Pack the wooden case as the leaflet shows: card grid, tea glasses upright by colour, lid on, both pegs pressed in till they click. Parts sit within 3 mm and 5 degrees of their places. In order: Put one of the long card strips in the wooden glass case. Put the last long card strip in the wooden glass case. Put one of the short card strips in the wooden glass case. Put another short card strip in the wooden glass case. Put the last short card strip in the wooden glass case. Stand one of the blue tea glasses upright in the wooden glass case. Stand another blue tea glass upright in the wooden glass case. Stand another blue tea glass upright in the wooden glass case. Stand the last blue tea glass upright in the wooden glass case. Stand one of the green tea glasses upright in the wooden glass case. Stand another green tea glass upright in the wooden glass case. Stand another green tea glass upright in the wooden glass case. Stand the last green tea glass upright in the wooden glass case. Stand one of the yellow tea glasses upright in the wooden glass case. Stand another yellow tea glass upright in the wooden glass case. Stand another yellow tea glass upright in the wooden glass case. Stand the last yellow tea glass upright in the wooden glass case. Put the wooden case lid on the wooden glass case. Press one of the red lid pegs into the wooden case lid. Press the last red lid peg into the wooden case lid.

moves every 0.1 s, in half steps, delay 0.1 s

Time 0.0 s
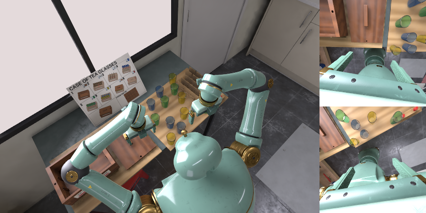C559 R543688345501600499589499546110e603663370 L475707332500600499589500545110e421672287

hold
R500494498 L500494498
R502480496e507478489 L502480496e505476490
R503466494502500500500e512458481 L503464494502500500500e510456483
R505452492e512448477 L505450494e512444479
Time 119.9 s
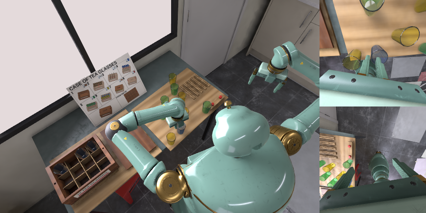C559 R623696387500600500588500453110e682671356 L519746361506600502592494539018e450684330

hold
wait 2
L498518500
L496534502
L496536500e500532498
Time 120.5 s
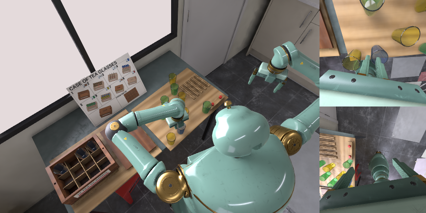C559 R623696387500600500588500453110e682671356 L519748361506600502592494539018e450685330

L500528500e504528500
L500514500
hold
L500500498
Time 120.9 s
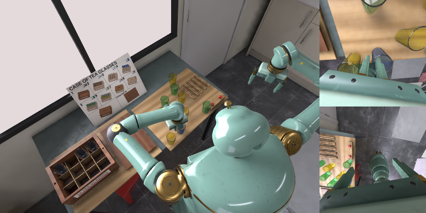C559 R623696387500600500588500453110e682671356 L519754361506600502592494539018e450691330

hold
L500500500500500502482
L500498500
hold
hold
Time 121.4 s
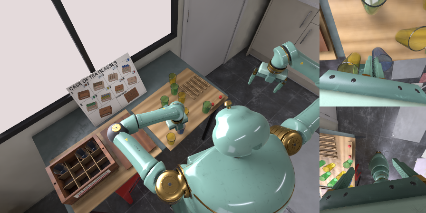C559 R623697387500600500588500453110e682671356 L519754361505600502592494540005e450690330

L500496498
L500480498
L500458500
L502430500
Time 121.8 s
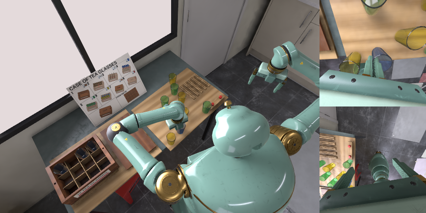C559 R623697387500600500588500453110e682671356 L519751361505600502592494539005e450689330

L500410498
L485400494
L467402492
L437426487500496498500e460464445
